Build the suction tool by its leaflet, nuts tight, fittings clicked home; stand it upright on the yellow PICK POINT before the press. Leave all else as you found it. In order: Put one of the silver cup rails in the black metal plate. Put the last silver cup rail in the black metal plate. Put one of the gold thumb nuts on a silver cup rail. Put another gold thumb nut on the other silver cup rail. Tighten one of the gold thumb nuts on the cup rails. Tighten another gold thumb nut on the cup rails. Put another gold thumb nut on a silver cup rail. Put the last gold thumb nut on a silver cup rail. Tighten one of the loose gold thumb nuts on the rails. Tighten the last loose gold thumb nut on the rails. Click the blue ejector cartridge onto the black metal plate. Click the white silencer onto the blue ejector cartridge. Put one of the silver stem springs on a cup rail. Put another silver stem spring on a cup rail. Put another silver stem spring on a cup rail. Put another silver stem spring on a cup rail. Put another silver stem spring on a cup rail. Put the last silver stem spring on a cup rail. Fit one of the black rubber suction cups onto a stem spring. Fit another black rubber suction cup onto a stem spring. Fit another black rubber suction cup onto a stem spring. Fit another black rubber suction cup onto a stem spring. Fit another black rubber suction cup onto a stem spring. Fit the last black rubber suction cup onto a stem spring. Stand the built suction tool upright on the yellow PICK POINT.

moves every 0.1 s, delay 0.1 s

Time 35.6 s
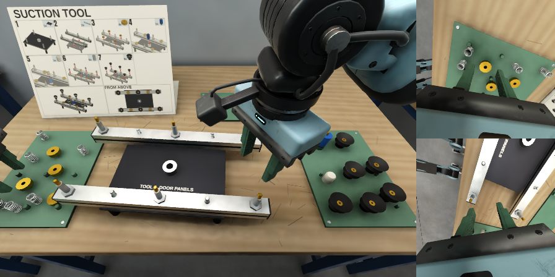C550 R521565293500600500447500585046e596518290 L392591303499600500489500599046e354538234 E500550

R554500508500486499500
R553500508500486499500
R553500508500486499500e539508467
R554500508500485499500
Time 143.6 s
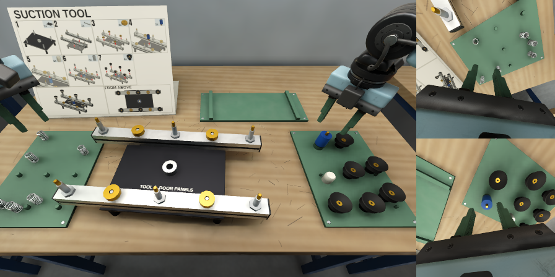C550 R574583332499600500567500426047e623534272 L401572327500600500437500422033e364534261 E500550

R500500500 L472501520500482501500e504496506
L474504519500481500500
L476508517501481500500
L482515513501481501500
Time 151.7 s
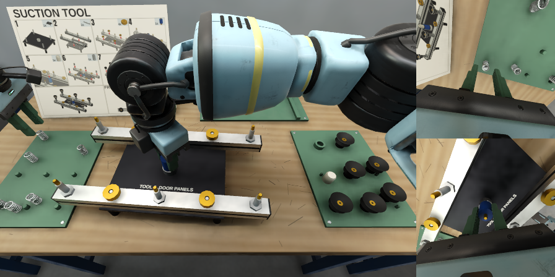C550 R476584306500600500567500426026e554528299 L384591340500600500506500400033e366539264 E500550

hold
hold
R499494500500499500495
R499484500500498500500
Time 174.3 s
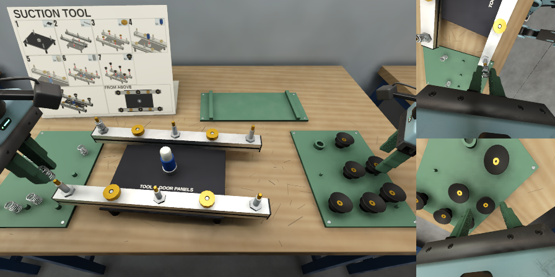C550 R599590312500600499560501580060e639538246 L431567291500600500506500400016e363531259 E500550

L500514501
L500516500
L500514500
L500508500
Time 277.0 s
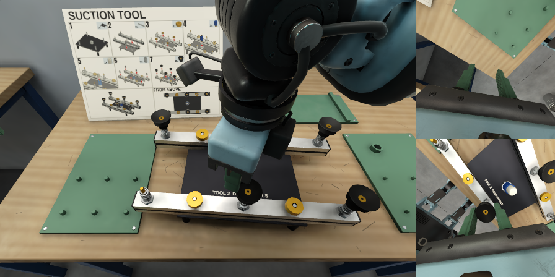C550 R506561286501600499545500590037e586516293 L402564304500600500536500407046e357535246 E500550

R445501501
R445502500
R448504500
R453507501e456500497
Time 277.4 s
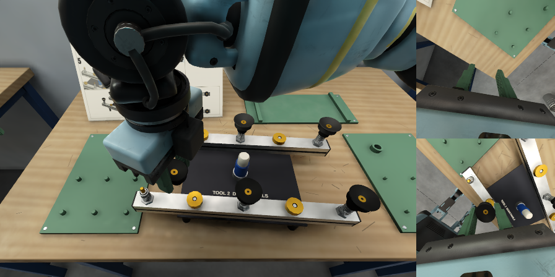C550 R483562285501600499545500589037e562515296 L402564304500600500536500407046e357535246 E500550

R466510501e469502497
R480511501e481503498
R491508501
hold
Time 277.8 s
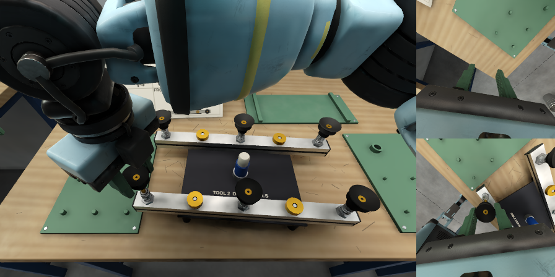C550 R470567285501600499545500589038e547516295 L402565305500600500536500407046e357535246 E500550

R500500501500500500497
hold
R501500500500500500504
hold
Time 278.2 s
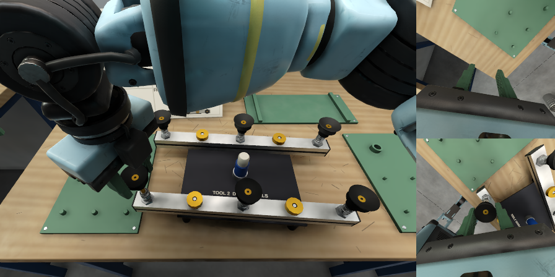C550 R469567286501600499545501589041e546516295 L402565305500600500536500407046e357535246 E500550

R500500500500500500504
hold
hold
R500505500
R501509500
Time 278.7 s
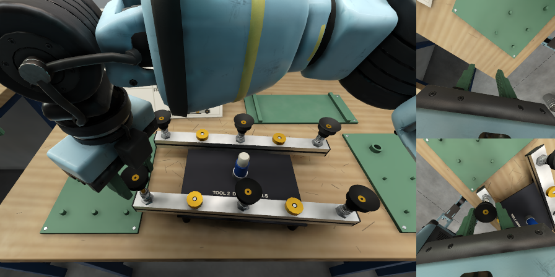C550 R469567286501600499545500589042e546516295 L402565305500600500536500407046e357535246 E500550

R501511500
R500509500
hold
R500502500
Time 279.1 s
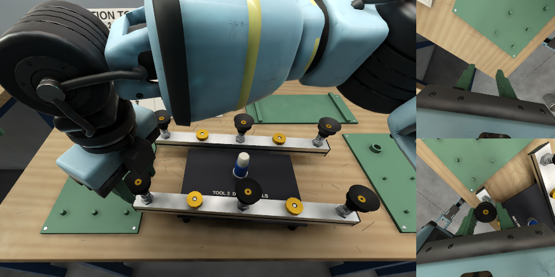C550 R469571285501600499545501589042e547518296 L402565305500600500536500407046e357535246 E500550

hold
hold
R500504500500500500490
R500508500
R500510500
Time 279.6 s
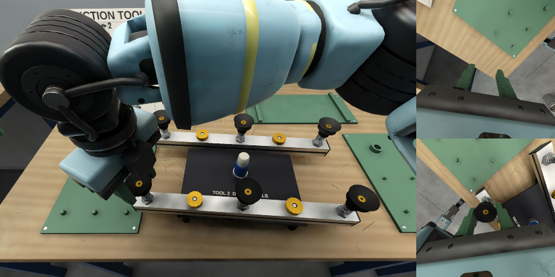C550 R469572285501600499545500589042e547519296 L402565305500600500536500407046e357535246 E500550

R500511500
hold
hold
R500506500
R500502500
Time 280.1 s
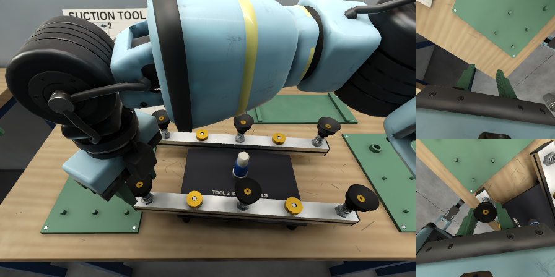C550 R469573286500600499545501589042e547519297 L402565305500600500536500407046e357535247 E500550

R500500500
R500499500
R500498500
hold
hold
R500500500
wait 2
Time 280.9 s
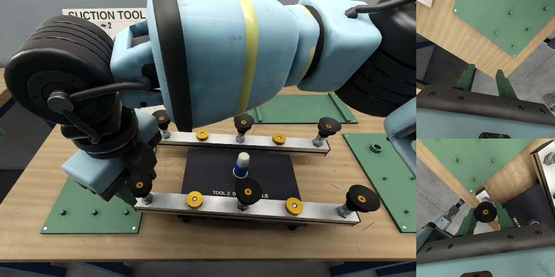C550 R469573285501600499545501589042e547519296 L402564305500600500536500407046e357535246 E500550

hold
R500500500500500500516
R500499500
R500498500
hold
R500496500501500500494
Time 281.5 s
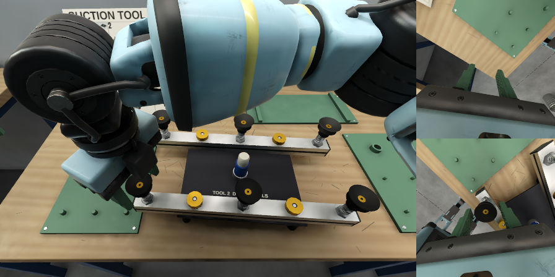C550 R469573285500600499545501589058e547519296 L402565305500600500536500407046e357535246 E500550

R500487500
R505478502500498500500
R517476507500496500500
R531481513500494500500 L505500499500501500506
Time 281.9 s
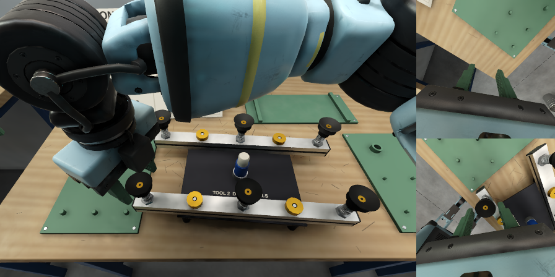C550 R470567286500600499544500590052e548516296 L402565305500600500536500407046e357535246 E500550

R541491518500494500500 L516500497500503500500
R547498520500494500500 L529500494500504500500
R549500520500494500500 L541500491500506500500
R548500520500494499500 L549499489500508500500
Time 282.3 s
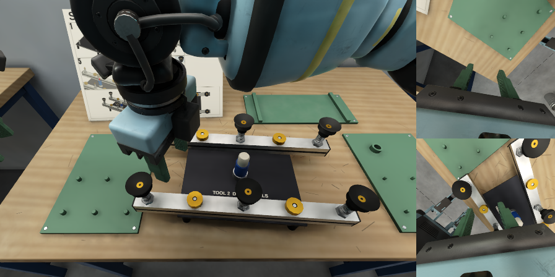C550 R486562293500600500536500593052e564516297 L408565303500600500533500406052e358535249 E500550

R548500521500494499500 L552499488500509500500
R548500521500494500500 L553500489500509500500e522495536
R548500521500494500500 L554500488499509500500e525492537
R548500520500494499500 L554500488499509499500e527487535
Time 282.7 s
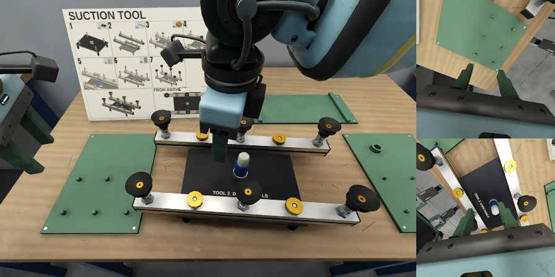C550 R510562303500600500526500597052e589520293 L433565297499600500519500402052e369533267 E500550

R548500520500494499500 L553500488500509499500e531484534
R548500520500495500500 L552500488500508500500e535488535
R549499521500495500500 L553500488500509500500e542492536
R548500520500494499500 L553500489500509499500e545493533
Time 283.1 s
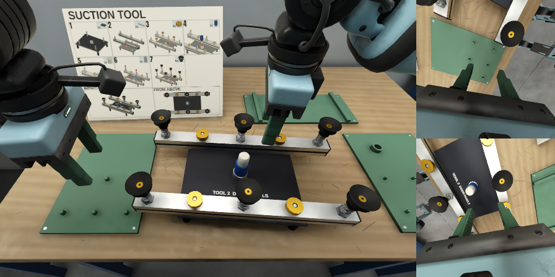C550 R528562311500600500518500598052e601523288 L453564292499600500508500400052e380528278 E500550

R544501519500494499500 L550500489500508499500e544492528
R537502516500495500500 L544500490500507499500
R526506511500496500500 L533500492500505499500
R515508506 L521500495499504500500
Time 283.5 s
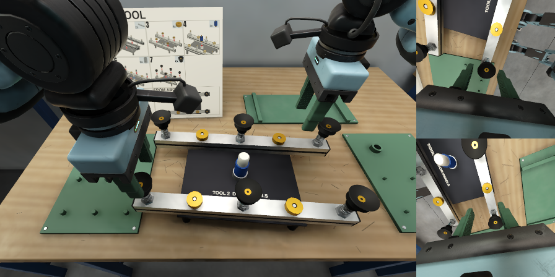C550 R547562319500600499510501599052e612526281 L475565288499600500495500400052e399525291 E500550

R506505503 L509500498
L502500500
hold
hold
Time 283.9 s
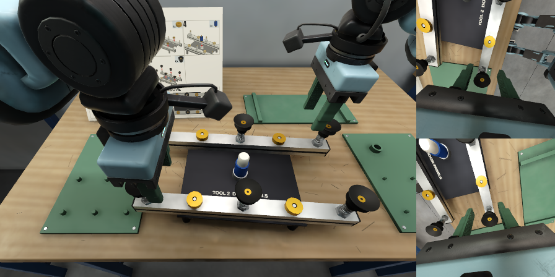C550 R551565321500600499508501600052e615527279 L480565286499600500492500400052e405525293 E500550

R499509500500499500500 L500509500501500499500
R499519500 L500519500
R500530500 L500530501
R500536501 L500536501
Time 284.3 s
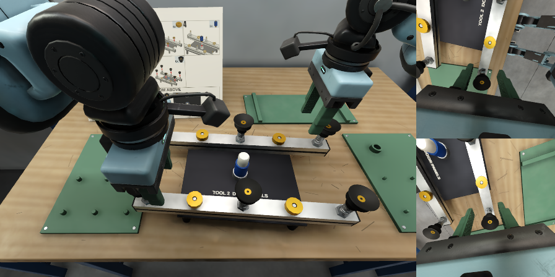C550 R551569321500600499507501600052e615529280 L480569286500600500492500400052e404527294 E500550

R500537500e504514498 L500536500
R500532500 L500531500e498515500
R500524500 L500524500
R500517500 L500517500
